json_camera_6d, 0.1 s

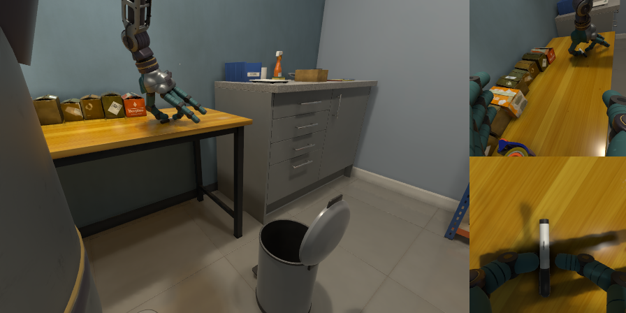R -303 -178 1009, 20 76 62, 93 4 -36, 26, tips 0 -29 207, 37 162 208, 0 25 209, -37 162 209. L -756 -279 489, 34 0 94, 85 43 -31, 202, tips 0 120 232, 37 -117 234, 0 -117 234, -37 -117 234. Camera 967, 0 -93 -37
{"right": {"position": [-0.303, -0.178, 1.009], "rotation": [0.299, -0.649, 0.700, 0.933, 0.044, -0.357], "gripper": 0.026, "thumb": [0.000, -0.029, 0.207], "index": [0.037, 0.162, 0.208], "middle": [0.000, 0.025, 0.209], "ring": [-0.037, 0.162, 0.209]}, "left": {"position": [-0.756, -0.279, 0.489], "rotation": [0.410, -0.900, -0.144, 0.847, 0.435, -0.306], "gripper": 0.202, "thumb": [0.000, 0.120, 0.232], "index": [0.037, -0.117, 0.234], "middle": [0.000, -0.117, 0.234], "ring": [-0.037, -0.117, 0.234]}}

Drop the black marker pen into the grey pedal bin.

{"right": {"position": [-0.302, -0.174, 1.014], "rotation": [0.296, -0.656, 0.694, 0.935, 0.049, -0.352], "gripper": 0.019, "thumb": [0.000, -0.026, 0.208], "index": [0.037, 0.165, 0.207], "middle": [0.000, 0.021, 0.211], "ring": [-0.037, 0.164, 0.206]}, "left": {"position": [-0.756, -0.279, 0.488], "rotation": [0.410, -0.900, -0.147, 0.847, 0.435, -0.306], "gripper": 0.202, "thumb": [0.000, 0.120, 0.232], "index": [0.037, -0.117, 0.234], "middle": [0.000, -0.117, 0.234], "ring": [-0.037, -0.117, 0.234]}}
